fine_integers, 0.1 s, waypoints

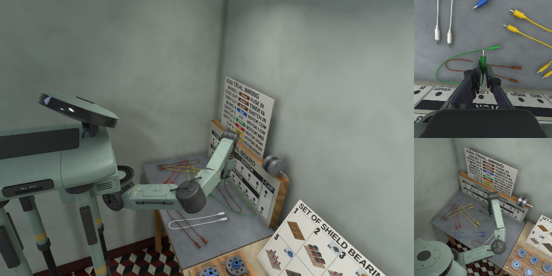R 721 -43 119, -6 0 -100, -9 100 1, 10. Base. Camera 185 -874 867, 40 79 -46, 90 -42 7
72101,-4295,11882,1387,-30792,-78,1012,0,0,0

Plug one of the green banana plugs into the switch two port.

72257,-4577,12340,4440,-30486,97,33,11,20,1
